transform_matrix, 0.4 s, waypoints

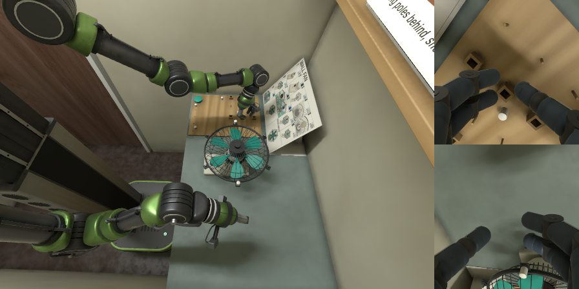R 544 -158 236, 34 6 -94, -93 18 -32, 30, tips 0 -24 146, 12 23 147, -12 23 147. L 639 386 84, 17 8 -98, -78 -59 -19, 14, tips 0 16 145, 12 -15 146, -12 -15 146. Base. Camera 498 -269 877, -1 51 -86, 100 3 0
right matrix: -0.147 -0.930 0.336 0.544 -0.982 0.179 0.065 -0.158 -0.120 -0.320 -0.940 0.236; gripper: 0.030; thumb: 0.000 -0.024 0.146; index: 0.012 0.023 0.147; middle: -0.012 0.023 0.147
left matrix: 0.597 -0.783 0.175 0.639 -0.801 -0.593 0.082 0.386 0.040 -0.189 -0.981 0.084; gripper: 0.014; thumb: 0.000 0.016 0.145; index: 0.012 -0.015 0.146; middle: -0.012 -0.015 0.146
base: 0.000 0.000 0.000

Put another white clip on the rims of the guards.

right matrix: -0.148 -0.932 0.332 0.544 -0.982 0.179 0.065 -0.159 -0.120 -0.316 -0.941 0.236
left matrix: -0.046 -0.982 0.181 0.628 -0.998 0.053 0.032 0.418 -0.041 -0.179 -0.983 0.076; thumb: 0.000 0.017 0.145; index: 0.012 -0.016 0.146; middle: -0.012 -0.016 0.146
